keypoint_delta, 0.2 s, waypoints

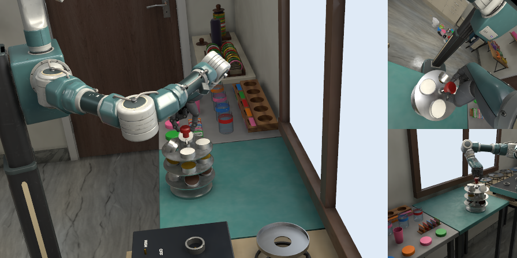R -91 720 1421, 0 100 0, -99 0 16, 17, tips 15 25 124, 15 68 125, 6 45 62, -10 42 56, -22 42 51. Base. Camera 1745, -4 46 89, 100 9 0

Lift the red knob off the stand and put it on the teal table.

R500498500485500503515500498t501512497i502486496m500499501r500500500l501500500
